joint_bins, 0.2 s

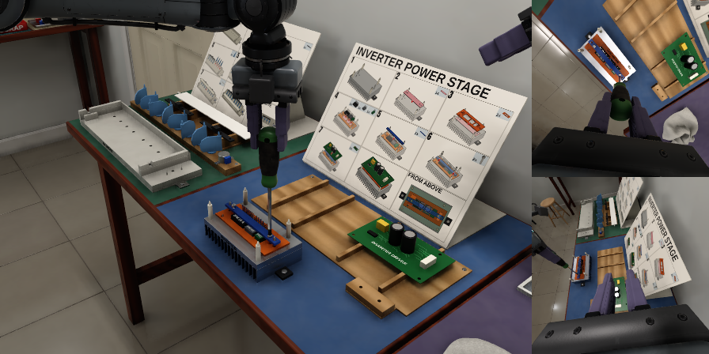R joints 60 59 -93 98 -29 19 -136, 462 -166 381, 12 76 -64, 99 -16 0, 22. L joints -18 10 -30 111 -38 -90 -80, 233 64 245, 1 -2 -100, 50 -86 2, 31. Torso joints 767. Base. Camera -281 -431 601, 62 60 -51, 70 -72 -1

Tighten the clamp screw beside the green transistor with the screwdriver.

128 128 128 128 128 128 128 58 127 120 139 125 102 126 58 61 128 128 128 128
